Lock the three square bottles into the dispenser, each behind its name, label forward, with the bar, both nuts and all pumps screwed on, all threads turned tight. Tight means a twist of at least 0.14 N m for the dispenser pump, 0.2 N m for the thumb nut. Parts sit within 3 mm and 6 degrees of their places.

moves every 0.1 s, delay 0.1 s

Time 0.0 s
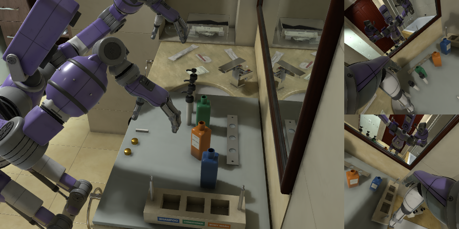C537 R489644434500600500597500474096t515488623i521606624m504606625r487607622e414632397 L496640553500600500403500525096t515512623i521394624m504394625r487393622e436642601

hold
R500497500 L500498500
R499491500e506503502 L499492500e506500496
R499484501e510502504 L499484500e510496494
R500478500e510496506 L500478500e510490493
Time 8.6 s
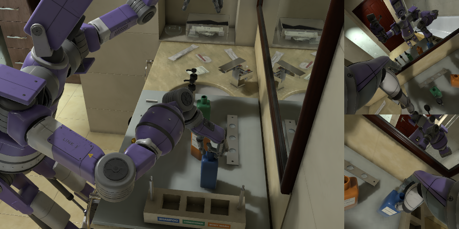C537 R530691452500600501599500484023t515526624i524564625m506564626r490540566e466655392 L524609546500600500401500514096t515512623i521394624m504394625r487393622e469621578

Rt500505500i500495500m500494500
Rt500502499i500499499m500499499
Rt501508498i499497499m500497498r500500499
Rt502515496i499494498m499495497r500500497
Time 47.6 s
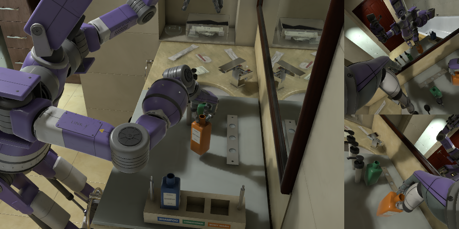C537 R526677484500600500588500547015t514528624i524558626m506559625r490541559e474640402 L524609546500600500401500514096t515512623i521394624m504394625r487393622e469621578

R503480456501485496500e482494459
R504489450501483496500t503517495i497490496m500493497r500501498e478498458
R504494446502484496500t503518495i497489496e474502458
R504499447502485497500t503519495i497488496
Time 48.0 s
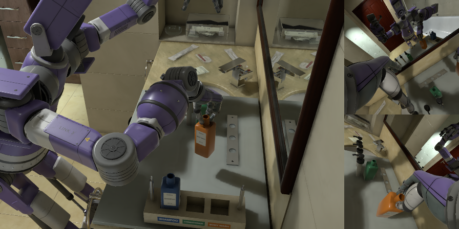C537 R527669464506600502576494565015t514528624i524558626m506559625r490542557e464639384 L524609546500600500401500514096t515512623i521394624m504394625r487393622e469621579

R504500447501485497500r500501499
R504500446501485496500
R504501446501485496500
R505502445501484496500
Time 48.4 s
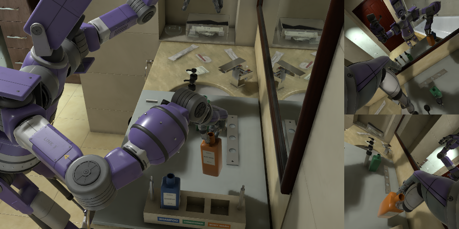C537 R529669442511599507560488579015t515528624i524558626m506559625r490543556e454642372 L524609546500600500401500514096t515512623i521394624m504394625r487393622e469621579

R505505447501484496500
R504508450501484496500
R503512459500487497500e494504496
R502513475500493498500e496502497
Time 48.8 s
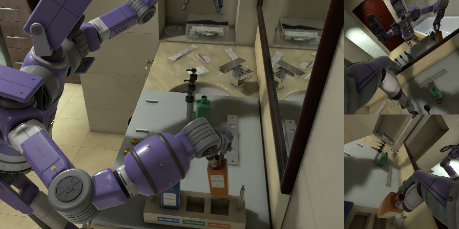C537 R531672420514598512539484590015t515528624i524558626m506559625r490543556e449645369 L524609546500600500401500514096t515512623i521394624m504394625r487393622e469621579

R501511488
R501507496
hold
R500500500
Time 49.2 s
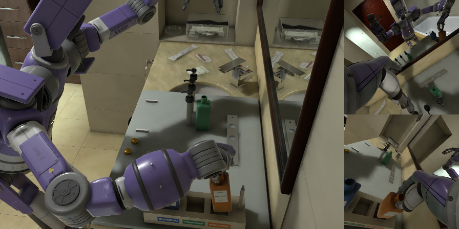C537 R531676415515598512536483592015t515528624i524558626m506559625r490543556e449646368 L524609546500600500401500514096t515512623i521394624m504394625r487393622e469621578

hold
hold
hold
R500500500500501501500
R500501500501503501500t504519495i497487495
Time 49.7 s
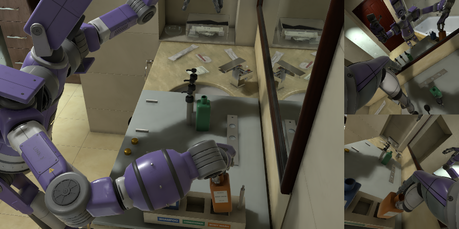C537 R531675415515598512536483592015t515528624i524558626m506559625r490543556e449646368 L524609546500600500401500514096t515512623i521394624m504394625r487393622e469621578

R500502500503504501500
R499502500503504502500
R499502499
R500504499501501500500
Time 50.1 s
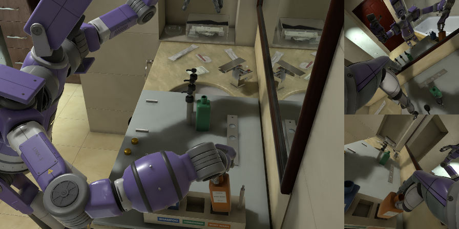C537 R531676415513598514541482589015t516527625i524558626m506558625r490543556e448646368 L524609545500600500401500514096t515512623i521394624m504394625r487393622e469621578

R500506500
R500506500
R500504499
R499502499499500501500
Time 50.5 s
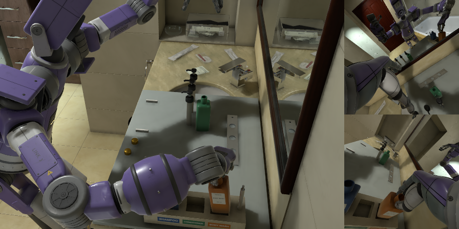C537 R531678415513598515542481589015t516527625i524558626m506558625r490543556e447648367 L524609546500600500401500514096t515512623i521394624m504394625r487393622e469621578

R498500499499500502500
R497500498
R499501499499500501500
R501502501498500502500
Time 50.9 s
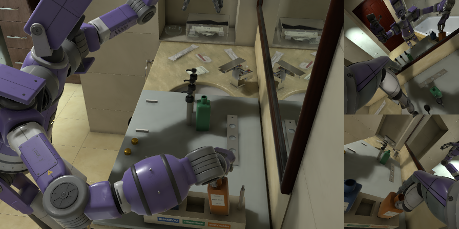C537 R530679414512598514542482589015t516527625i524558626m506558625r490543556e447647367 L524609546500600500401500514096t515512623i521394624m504394625r487393622e469621578

R503502503498500503500t502519495m499495498
R503503503498500502500
R504503503498500502500
R504502502498500502500
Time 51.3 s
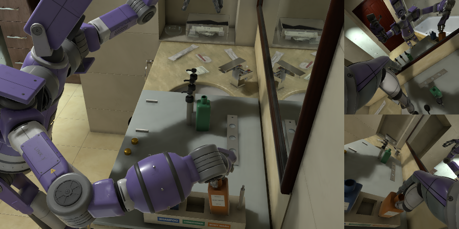C537 R531680415509599511542486590015t515527625i524558626m506558625r490543556e450647369 L524609546500600500401500514096t515512623i521394624m504394625r487393622e469621578

R504502502498500502500
R503503503498500502500
R503503503498500502500
R504503503498500502500
